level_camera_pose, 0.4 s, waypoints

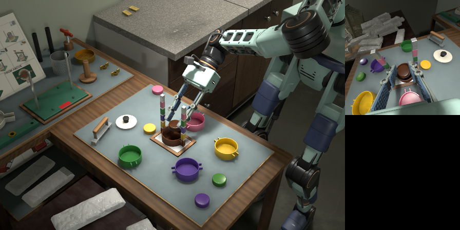R 13 856 978, -51 63 -58, -75 1 67, 38. Base. Camera 955, 0 65 76, 100 0 0
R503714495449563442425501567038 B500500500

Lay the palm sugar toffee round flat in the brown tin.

R502722493448563442426500567036
